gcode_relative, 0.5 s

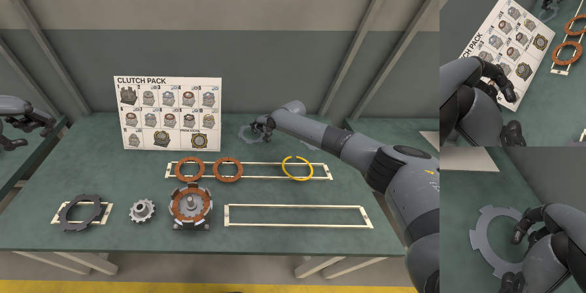R 727 -233 25, -1 1 -100, 90 43 -1, 23, tips 17 19 108, 26 73 109, 6 44 75, -13 40 67. L 470 400 312, 0 0 -100, -76 65 0, 12, tips 17 -26 108, 26 -66 109, 6 -44 74, -13 -41 67. Base. Camera 130 -5 631, 67 -5 -74, -7 -100 0

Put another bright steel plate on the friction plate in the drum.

T1 G91 G1 X0.6 Y-1.1 Z-4.7 A0.1 B-0.2 C0.0 S22.9
